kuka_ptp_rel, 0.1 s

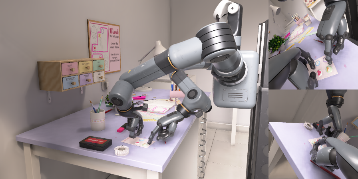R joints 99 -8 -97 101 46 -85 124, 311 289 3, 11 3 -99, 96 27 11, 0, tips 35 77 95, 30 110 120, 6 40 65, -13 38 59. L joints 99 103 -115 116 140 -57 -85, 425 327 30, 0 1 -100, 1 100 1, 0, tips 18 -35 107, 25 -58 109, 6 -44 75, -13 -40 67. Torso joints 496. Base. Camera 155 1147 376, 31 -94 -17, -95 -31 -2

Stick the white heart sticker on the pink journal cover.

L: PTP_REL {A1 -0.84, A2 0.09, A3 -0.34, A4 0.54, A5 -0.31, A6 1.01, A7 -0.53}
